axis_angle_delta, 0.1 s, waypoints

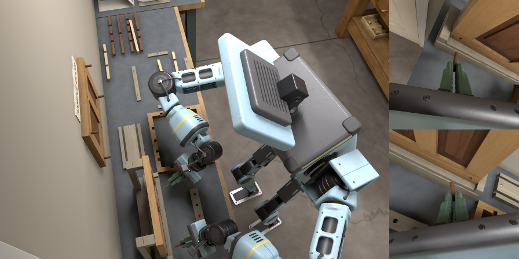R 483 -83 89, 72 -8 -69, 27 -89 38, 7. L 547 143 87, 53 -28 -80, -11 -96 26, 7. Base. Camera 636 384 1374, -23 -43 -87, -88 47 0

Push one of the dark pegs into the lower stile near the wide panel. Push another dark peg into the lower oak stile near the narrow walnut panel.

right position: 0.4 -0.9 0.0; rotation: 0.59 -0.12 -0.80 18.2; gripper: 0.0
left position: 0.9 0.2 -0.1; rotation: 0.54 -0.72 -0.43 10.4; gripper: 0.0
base: 0.0 0.0 0.0
